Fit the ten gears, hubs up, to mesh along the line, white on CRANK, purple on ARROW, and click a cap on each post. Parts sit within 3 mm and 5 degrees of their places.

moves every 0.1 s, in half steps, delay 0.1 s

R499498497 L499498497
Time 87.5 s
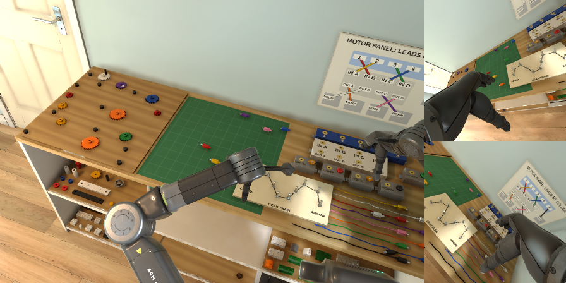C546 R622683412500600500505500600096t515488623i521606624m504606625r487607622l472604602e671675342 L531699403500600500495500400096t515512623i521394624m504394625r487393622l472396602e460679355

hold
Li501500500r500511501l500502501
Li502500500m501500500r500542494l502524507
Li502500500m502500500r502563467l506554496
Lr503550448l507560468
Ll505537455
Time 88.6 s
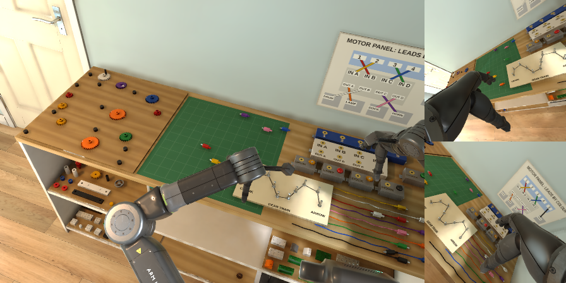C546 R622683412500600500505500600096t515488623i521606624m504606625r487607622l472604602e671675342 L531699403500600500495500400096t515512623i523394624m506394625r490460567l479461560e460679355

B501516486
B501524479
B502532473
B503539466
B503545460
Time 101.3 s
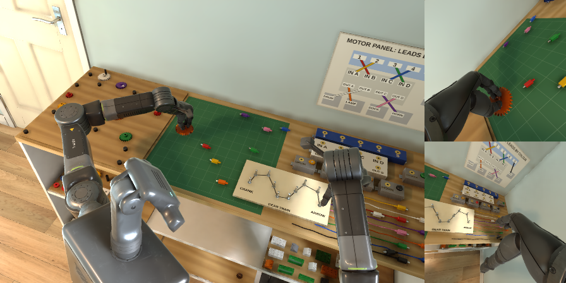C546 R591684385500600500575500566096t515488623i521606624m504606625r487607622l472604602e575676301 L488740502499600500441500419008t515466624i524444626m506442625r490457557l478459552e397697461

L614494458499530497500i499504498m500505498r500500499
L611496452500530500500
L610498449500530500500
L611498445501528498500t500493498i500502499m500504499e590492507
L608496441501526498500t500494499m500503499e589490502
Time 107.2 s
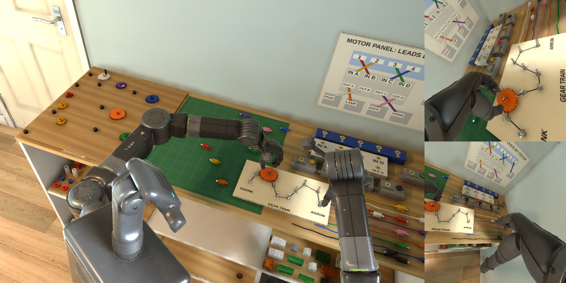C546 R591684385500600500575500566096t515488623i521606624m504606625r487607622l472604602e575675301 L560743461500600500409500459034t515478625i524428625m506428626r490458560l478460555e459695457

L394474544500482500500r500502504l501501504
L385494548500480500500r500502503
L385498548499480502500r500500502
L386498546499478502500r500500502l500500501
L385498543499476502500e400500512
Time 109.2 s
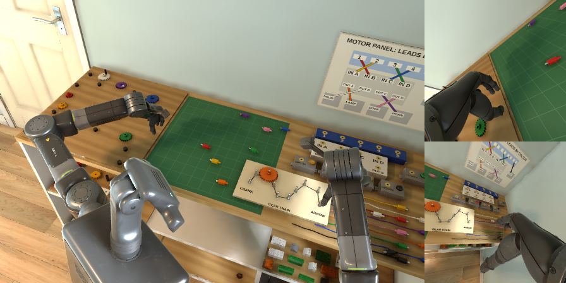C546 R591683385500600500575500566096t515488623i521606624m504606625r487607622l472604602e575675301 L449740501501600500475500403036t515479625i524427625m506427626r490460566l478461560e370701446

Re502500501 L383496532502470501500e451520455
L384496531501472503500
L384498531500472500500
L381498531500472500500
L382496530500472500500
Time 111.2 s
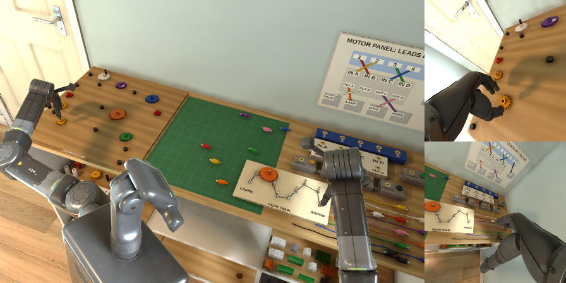C546 R591683385500600500575500566096t515488623i521606624m504606625r487607622l472604602e575676301 L347748526500600500538500407036t515479625i524427625m506427626r490460566l478461560e353709425

L497522498
L501514498
L501508498
L501504498
hold
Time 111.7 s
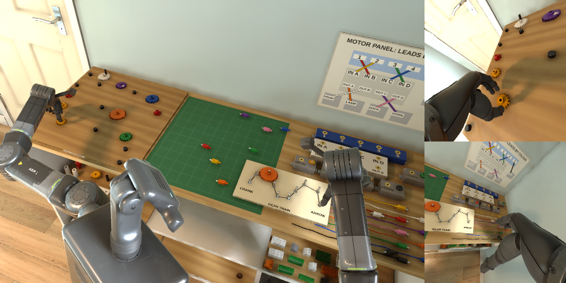C546 R591683385500600500575500566096t515488623i521606624m504606625r487607622l472604602e575676301 L347753526500600500538500407036t515479625i524427625m506427626r490460566l478461560e353709425

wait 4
L504496498
hold
L502496497
hold
hold
hold
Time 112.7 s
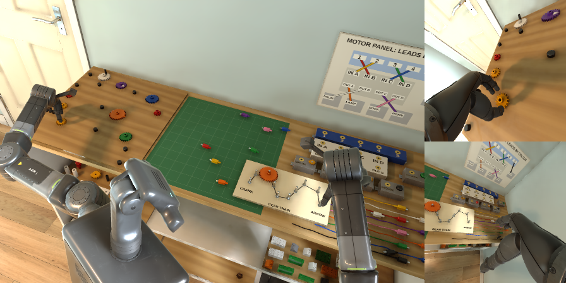C546 R591683385500600500575500566096t515488623i521606624m504606625r487607622l472604602e575676301 L347753526500600500538500407036t515479625i524427625m506427626r490460566l478461560e353709425

L499508497t500493500i500505500m500506500
L499518497t500488500i500511500m500512500
L499522497t500487500i500511500m500513500
L499516497t500492500i500511500m500506500
L501508498t500495500i500505500m500506500
Lt500499499i499501499m500501499
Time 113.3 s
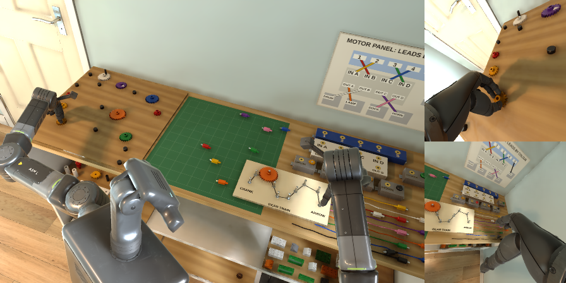C546 R591683385500600500575500566096t515488623i521606624m504606625r487607622l472604602e575676301 L347757526500600500538500407010t515466625i524440626m506440626r490460566l478461560e353710424

Lt501495498i499501499m500503498l501500499
Lt501491497i499503499m500504498r500500497l501500497
hold
Lr500500497l501500497
Li499504499r500500497l501500497
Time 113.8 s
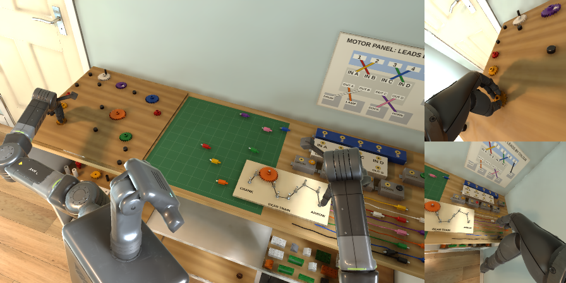C546 R591683385500600500575500566096t515488623i521606624m504606625r487607622l472604602e575676301 L347757526500600500538500407008t515464624i524440625m506441625r490460563l479461557e353710424

hold
Lr500500497l500500498
L499492497r500499497l500500498
L499480497
L508454498500502500500t501494498i500503499m500503499l500499498
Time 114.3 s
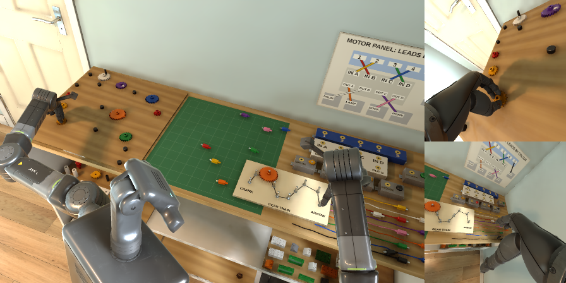C546 R591683385500600500575500566096t515488623i521606624m504606625r487607622l472604602e575676301 L347756526500600500538500407008t515464624i524440625m506442625r491460559l479461553e353710424

L522426495500508500500t501496499m500502499r499498499l500499499
L550416489500514500500l500499500e501496503
L581430480500518500500e500504500
L606456475500522500500t500494498e498502496
L620480471500524500500t500493498l500499500e498500499
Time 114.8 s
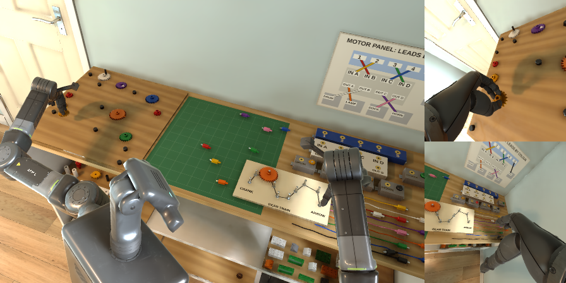C546 R591683385500600500575500566096t515488623i521606624m504606625r487607622l472604602e575676301 L358741524500600500529500404008t515465624i524440625m506442625r490458557l479460552e353709424

L622492471500524500500t500492498m500503499r500499499l500499499e501498503
L625498470500526500500i499504499e505498510
L625498470498528499500r500499499e507498511
L624498469498528499500
L624496469498528499500
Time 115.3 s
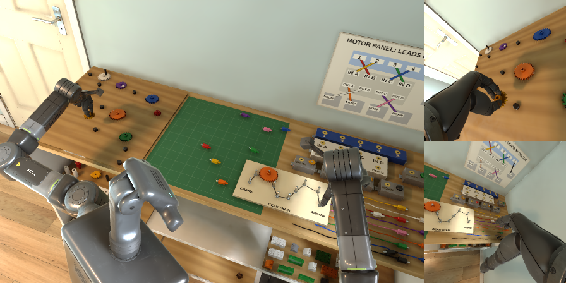C546 R591683385500600500575500566096t515488623i521606624m504606625r487607622l472604602e575676301 L388740517500600500507500400008t515464624i524440626m506441625r490457557l478459552e353708426

L625496467500530500500t500495498
L623498466500532500500t500496499i499503499m500502499
L621498465501532498500r500500501l501500501
L622496464499532497500r500501501
L623496462498532499500
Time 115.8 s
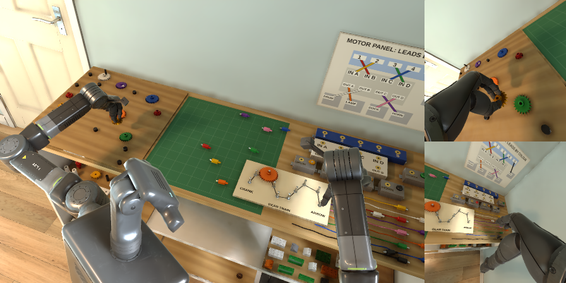C546 R591683385500600500575500566096t515488623i521606624m504606625r487607622l472604602e575676301 L418740510500600500482500402009t515465624i524441625m506442625r490457557l478459552e358705433

L621496463500532500500
L619496462500534500500
L621498458501534498500
L620498455501534498500
L619496454501534498500
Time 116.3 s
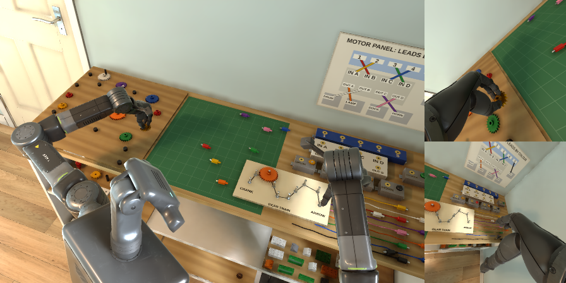C546 R591683385500600500575500566096t515488623i521606624m504606625r487607622l472604602e575676301 L448740501500600500455500411009t515465624i524440625m506441625r490458558l479459552e369702444

L617496453500534500500
L617496453500534500500e566482549
L617496453500532500500e570478547
L617496449500532500500e575476543
L616498448500532500500
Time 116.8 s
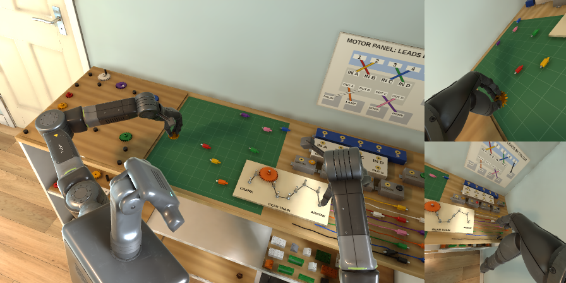C546 R591683385500600500575500566096t515488623i521606624m504606625r487607622l472604602e575676301 L477740491500600500432500427009t515465624i524440625m506441625r490458558l479459552e386697456

L616496448501532498500
L614496447499532497500
L613496444499530497500
L613496444500528500500e600482521
L612498443500528500500
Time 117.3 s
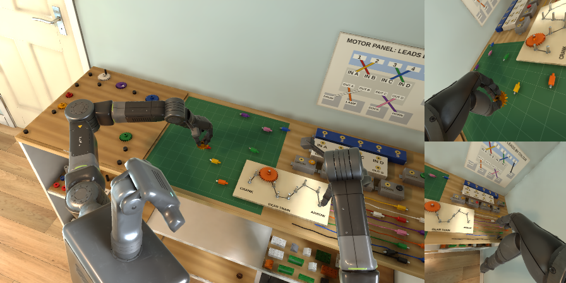C546 R591683385500600500575500566096t515488623i521606624m504606625r487607622l472604602e575675301 L506740478500600500415500448009t515465624i524440625m506441625r490458558l479459552e408694464

L613496441501528498500
L611498440501526498500
L611498440501524498500
L609496439500524500500r500500501e609494488
L609496439500522500500e609494481
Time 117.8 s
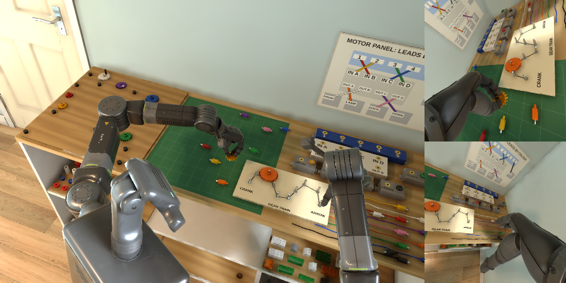C546 R591683385500600500575500566096t515488623i521606624m504606625r487607622l472604602e575675301 L534740464500600500405500468009t515465624i524440625m506441625r490458558l479459552e435692464

L607496440501518498500e609496474
L607498440499514497500t501494498r500500499e608504467
L597500443499510497500t501493498i500503499e600502461
L583506451t501494498r500499498l500500499
L564514462t500494498i499504498m500503499
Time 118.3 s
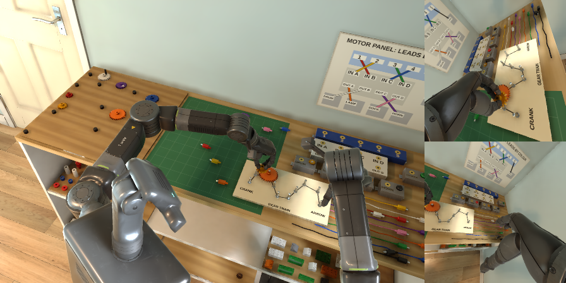C546 R591683385500600500575500566096t515488623i521606624m504606625r487607622l472604602e575675301 L560740450500600499402500481008t515464624i524440625m506441625r490458558l479459552e460692456

L545522474t500495498
L526522485t500496499i499503499m500502499
L511520493r500500501l500500501
L501516498i500502500
L498512499
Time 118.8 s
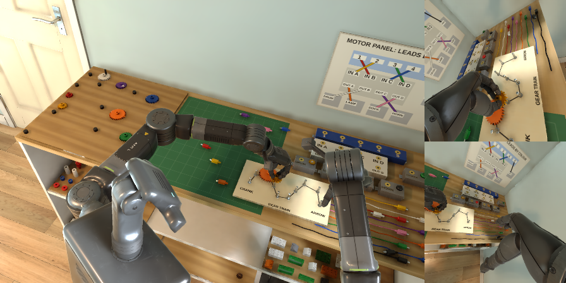C546 R591684385500600500575500566096t515488623i521606624m504606625r487607622l472604602e575675301 L569745445500600500402500481009t515465624i524440625m506442625r490457557l478459552e467695453

L497506501
hold
hold
hold
L497498498
L497498498500502500500
